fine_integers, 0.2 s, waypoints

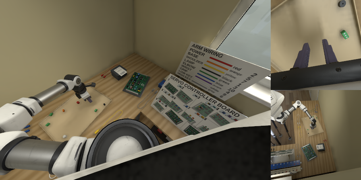R 664 238 72, 0 -1 -100, -89 -46 1, 31. Base. Head -15 55. Camera 240 -19 688, 55 -15 -82, -26 -97 0
66355,23770,7202,26775,-16296,19,3074,0,0,0,-2622,9585

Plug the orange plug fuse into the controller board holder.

65465,30540,7107,26302,-17129,16,3074,2,0,1,-2619,9579
